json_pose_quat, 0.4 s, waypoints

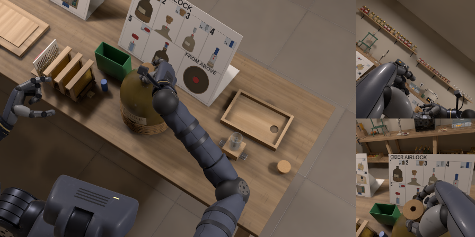R 634 122 276, 17 68 -71, 97 -24 1, 20, tips 15 28 123, 16 79 124, 6 45 63, -10 43 56, -22 42 51. L 402 313 380, 48 -88 5, -78 -45 -42, 51, tips 15 -1 124, 15 -92 126, 6 -43 75, -10 -40 67, -21 -39 60. Camera -157 -252 1709, 42 14 -89, 37 -93 3
{"right": {"position": [0.634, 0.122, 0.276], "rotation": [0.233, -0.727, -0.571, -0.302], "gripper": 0.020, "thumb": [0.015, 0.028, 0.123], "index": [0.016, 0.079, 0.124], "middle": [0.006, 0.045, 0.063], "ring": [-0.010, 0.043, 0.056], "little": [-0.022, 0.042, 0.051]}, "left": {"position": [0.402, 0.313, 0.380], "rotation": [0.225, 0.503, -0.472, 0.688], "gripper": 0.051, "thumb": [0.015, -0.001, 0.124], "index": [0.015, -0.092, 0.126], "middle": [0.006, -0.043, 0.075], "ring": [-0.010, -0.040, 0.067], "little": [-0.021, -0.039, 0.060]}}

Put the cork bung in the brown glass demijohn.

{"right": {"position": [0.632, 0.124, 0.273], "rotation": [0.236, -0.729, -0.570, -0.297], "gripper": 0.005, "thumb": [0.021, 0.069, 0.102], "index": [0.023, 0.025, 0.100], "ring": [-0.011, 0.044, 0.055]}, "left": {"position": [0.402, 0.312, 0.380], "index": [0.015, -0.092, 0.125]}}
